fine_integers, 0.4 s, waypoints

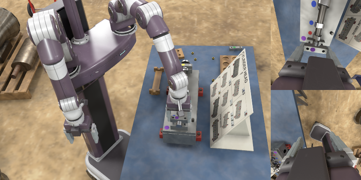R 283 -335 231, 1 0 -100, -79 -61 0, 94. L 515 8 192, 0 1 -100, 86 51 0, 75. Base. Camera 1013 -668 1196, -53 48 -69, 75 65 -12
28324,-33456,23054,-28152,13907,-102,9400,51473,803,19245,-15508,-27282,-74,7507,0,0,0

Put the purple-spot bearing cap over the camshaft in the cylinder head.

28320,-33444,23061,-28161,13911,-107,9400,51473,803,18245,-15517,-27293,-77,6405,-3,40,0
